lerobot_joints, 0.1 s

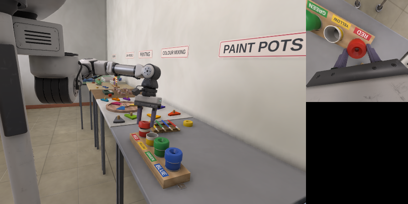R joints -57 97 85 131 70 88 85, 555 -72 868, -18 -7 -98, -37 93 0, 54. Torso joints 559. Base. Camera 97 -594 1130, 67 70 -23, 73 -68 5
{"j1.pos": -57.2, "j2.pos": 97.4, "j3.pos": 85.0, "j4.pos": 131.1, "j5.pos": 70.2, "j6.pos": 87.7, "j7.pos": 84.8, "grip.pos": 49, "t1.pos": 559.5, "forward.pos": 0.0, "left.pos": 0.0, "turn_left.pos": 0.0}

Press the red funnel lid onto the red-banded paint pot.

{"j1.pos": -57.2, "j2.pos": 97.3, "j3.pos": 85.2, "j4.pos": 131.7, "j5.pos": 70.4, "j6.pos": 87.4, "j7.pos": 84.2, "grip.pos": 44, "t1.pos": 559.5, "forward.pos": -0.1, "left.pos": 0.1, "turn_left.pos": 0.0}
